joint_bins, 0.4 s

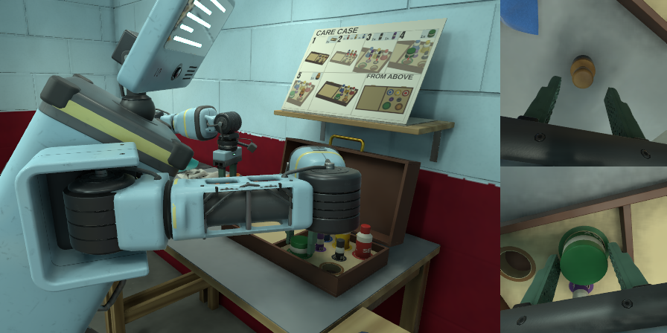R joints 123 14 -95 89 -88 85 -128, 515 -19 55, 0 0 -100, -38 92 0, 60. L joints 122 73 -84 121 -86 96 2, 426 349 112, 1 0 -100, -73 -68 0, 56. Torso joints 349. Base. Camera 104 -770 477, 33 91 -25, 94 -33 3

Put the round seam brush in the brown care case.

130 128 130 129 130 130 128 138 128 128 128 129 128 128 128 129 128 128 128 128
